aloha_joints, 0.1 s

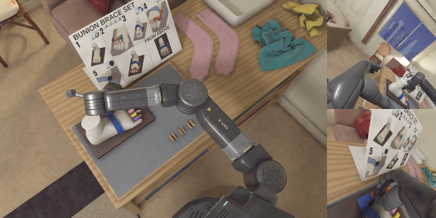R joints 111 24 -92 63 61 -108 110, 674 -260 74, 0 1 -100, 22 -98 -1, 18, tips 13 28 124, 25 61 125, 5 61 125, -10 42 56, -22 42 51. L joints 45 63 -4 116 -81 49 -113, 526 227 238, 11 -97 -21, -99 -12 2, 96, tips 15 12 123, 21 -106 124, 4 -106 125, -13 -107 122, -28 -104 102. Torso joints 130. Base. Camera 277 48 1019, 20 -36 -91, -87 -49 0
[0.791, 1.097, -0.065, 2.016, -1.407, 0.847, -1.977, 1.00, 0.015, 0.012, 0.123, 0.021, -0.106, 0.124, 0.004, -0.106, 0.125, -0.013, -0.107, 0.122, -0.028, -0.104, 0.102, 1.942, 0.420, -1.600, 1.096, 1.060, -1.886, 1.912, 0.19, 0.013, 0.028, 0.124, 0.025, 0.061, 0.125, 0.005, 0.061, 0.125, -0.010, 0.042, 0.056, -0.022, 0.042, 0.051, 0.130, 0.000, 0.000, 0.000]

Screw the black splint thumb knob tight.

[0.792, 1.098, -0.065, 2.017, -1.407, 0.848, -1.975, 1.00, 0.015, 0.012, 0.123, 0.021, -0.106, 0.124, 0.004, -0.106, 0.125, -0.013, -0.107, 0.122, -0.028, -0.104, 0.102, 1.962, 0.316, -1.668, 0.905, 1.145, -1.960, 2.065, 0.03, 0.017, 0.049, 0.117, 0.023, 0.051, 0.121, 0.006, 0.052, 0.121, -0.010, 0.043, 0.056, -0.022, 0.042, 0.051, 0.130, 0.000, 0.000, 0.000]
